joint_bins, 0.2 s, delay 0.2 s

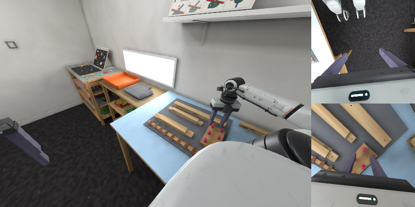R joints 111 122 -106 100 -101 93 32, 190 -638 889, 0 -1 -100, -79 -61 0, 55. L joints 111 31 -88 99 -70 100 -110, 427 113 1087, 0 0 -100, 0 100 0, 128. Torso joints 366. Base. Head -45 35. Camera 134 -62 1352, 58 -58 -57, -71 -71 0

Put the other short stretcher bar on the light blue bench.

128 128 128 129 128 128 128 109 128 128 128 128 128 128 128 255 128 134 128 128 128 128
